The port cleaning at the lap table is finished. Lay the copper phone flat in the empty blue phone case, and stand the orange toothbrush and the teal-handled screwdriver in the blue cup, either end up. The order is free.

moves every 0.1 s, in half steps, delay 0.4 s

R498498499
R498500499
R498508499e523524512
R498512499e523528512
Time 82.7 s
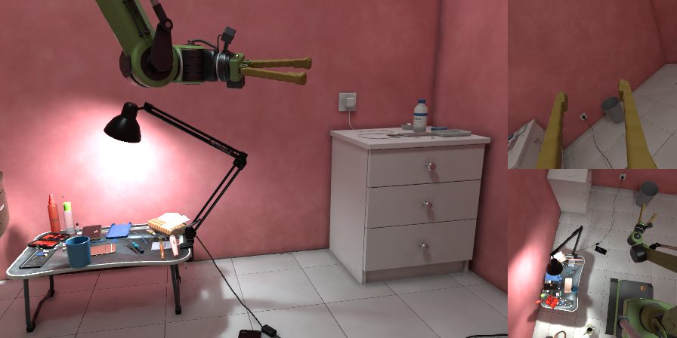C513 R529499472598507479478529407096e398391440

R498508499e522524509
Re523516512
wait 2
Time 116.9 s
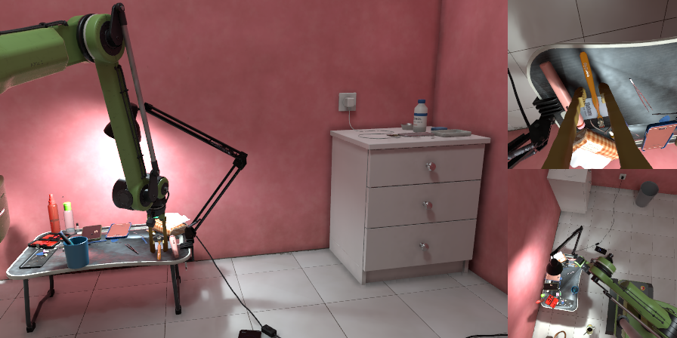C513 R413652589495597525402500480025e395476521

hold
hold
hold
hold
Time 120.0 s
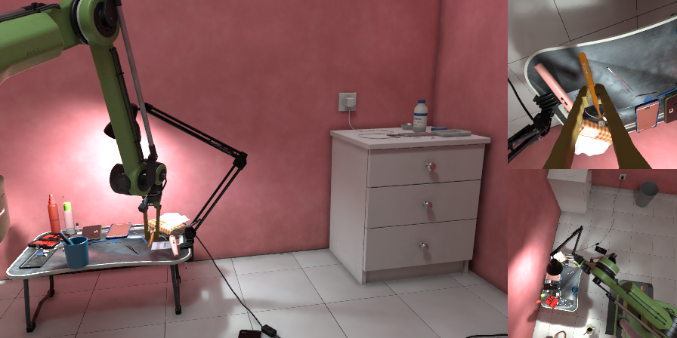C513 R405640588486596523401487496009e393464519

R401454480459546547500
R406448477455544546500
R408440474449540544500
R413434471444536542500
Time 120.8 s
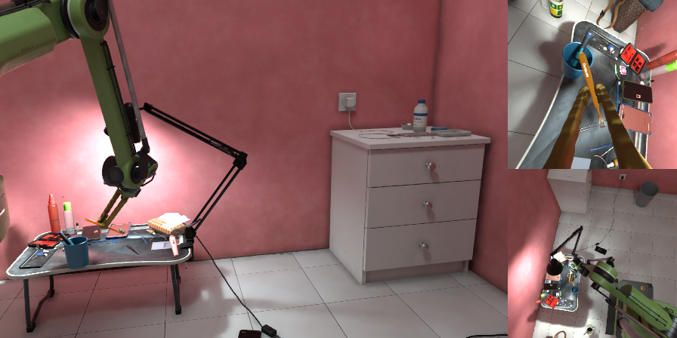C513 R362621579434575502455458579009e386460519

R467454479463510517500
R479472487477504511500
R489486494489500507500
hold
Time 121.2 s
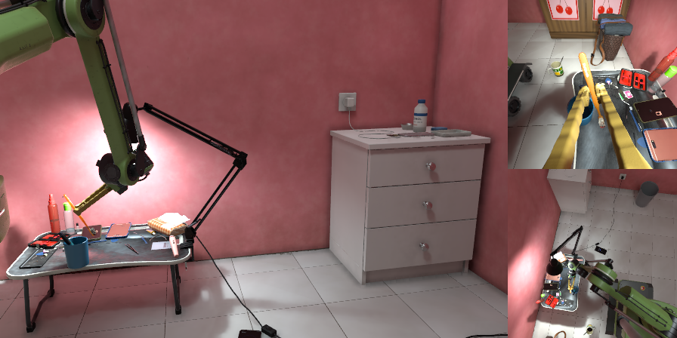C513 R347606572417555489479489597009e383459520

hold
hold
hold
hold
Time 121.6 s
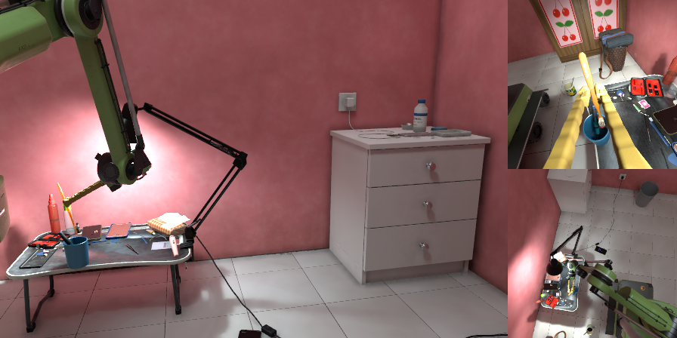C513 R343601570413547484483502598009e383460520

R498500499
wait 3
R497510501
R498522499
R500540500498502499500
R500552500
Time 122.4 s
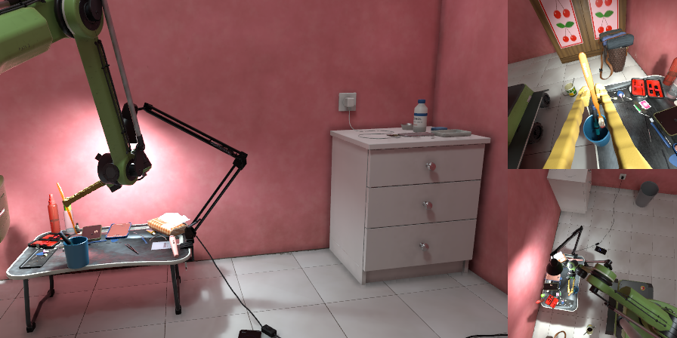C513 R343601570413547484483502598009e383460520

R500562500
R499562497
R499556497
R500546500
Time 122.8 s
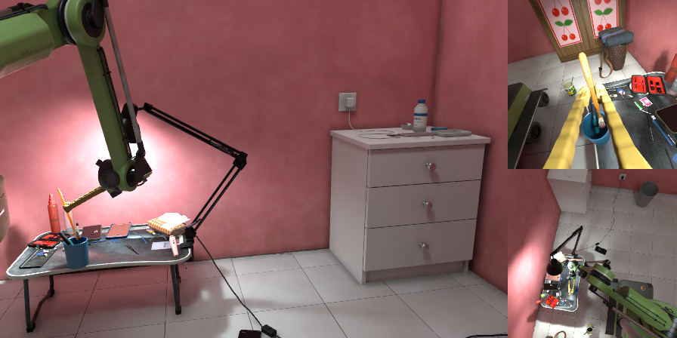C513 R343609570413546484484503599009e384468523

R500534500
R498524499
R498516499
R500508500
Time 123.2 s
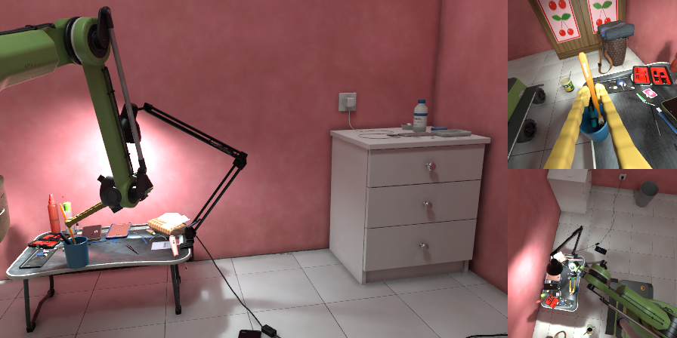C513 R343621570413546484484503599009e385479525

hold
hold
R500502500501500498523
hold
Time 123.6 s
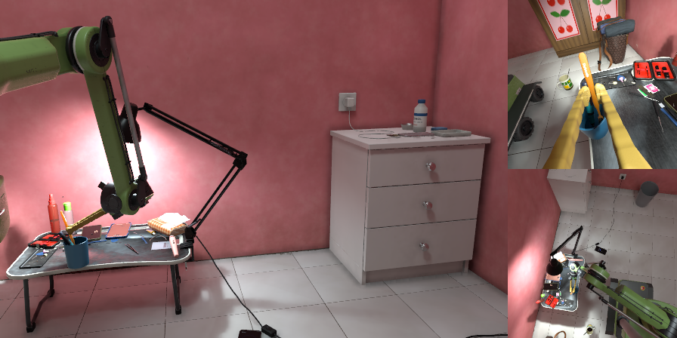C513 R343625570413546484484503599009e385482526

R498500499
hold
hold
hold
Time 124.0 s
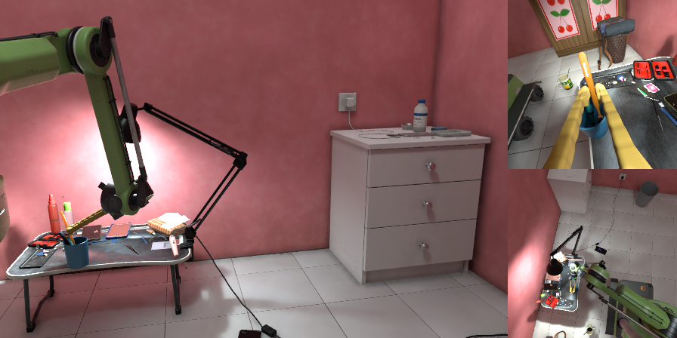C513 R343625570413547484484503599016e385483526

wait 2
R505494504
R513486506
R522474511500504500500
R528460516
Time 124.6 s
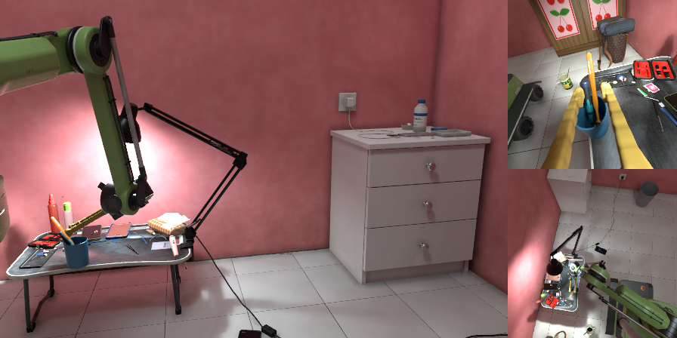C513 R343625570413547484484503599032e385482526

R533442515500504500500
R532428513500506500500
R520416503
R509412491
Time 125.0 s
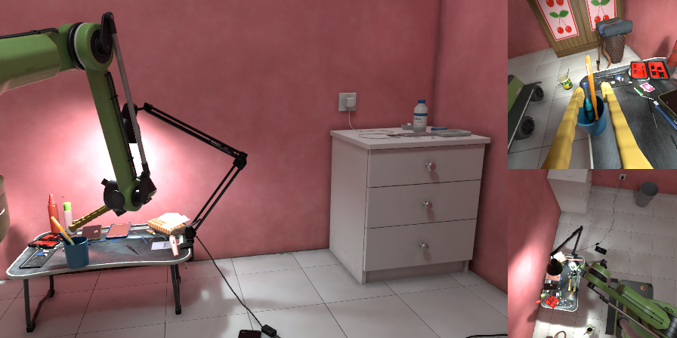C513 R348620572413547486485503599032e387478525

R501420479
R494434475
R492454479
R493470483
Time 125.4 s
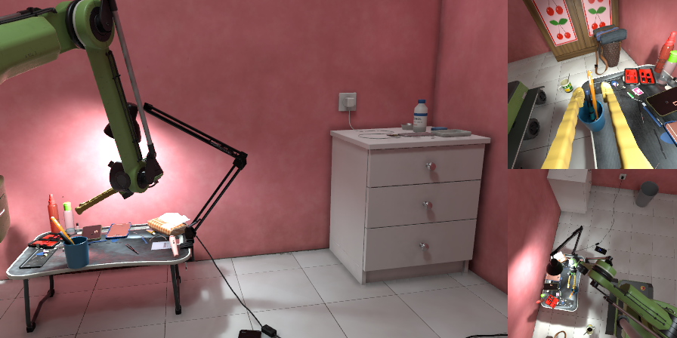C513 R352603573413547488488503599032e389462519

R496486492
hold
hold
hold
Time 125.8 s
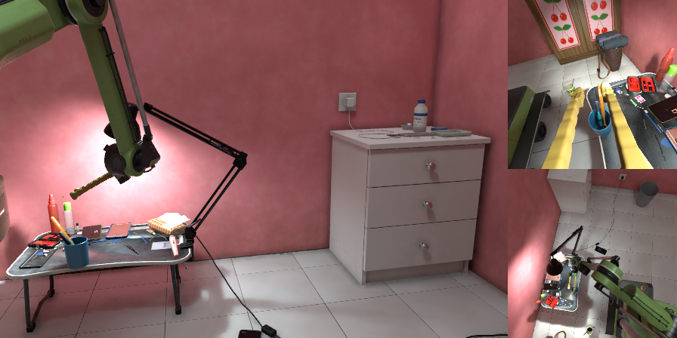C513 R352593568413547488488503599032e388453516

hold
hold
hold
hold
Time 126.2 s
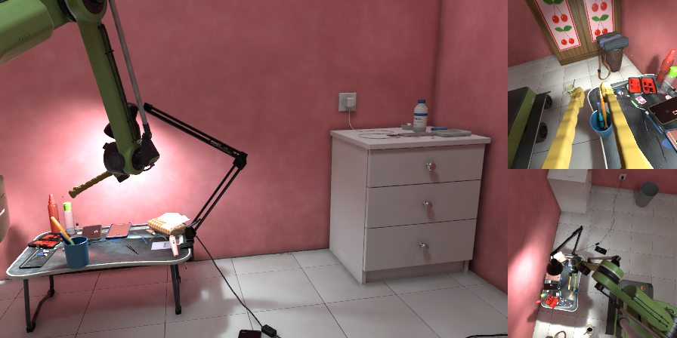C513 R351592568413547488488503599032e388451515

hold
hold
hold
hold
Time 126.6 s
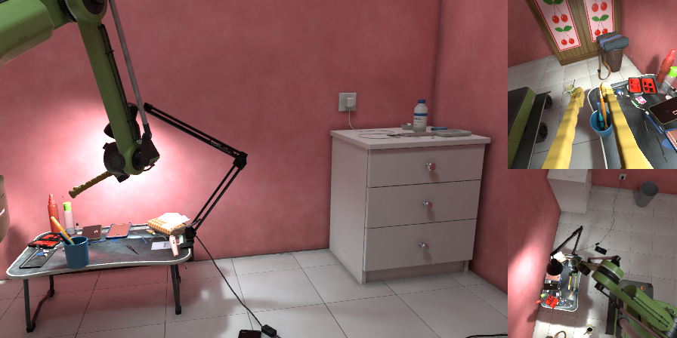C513 R351592568413547488488503599032e388451515

done
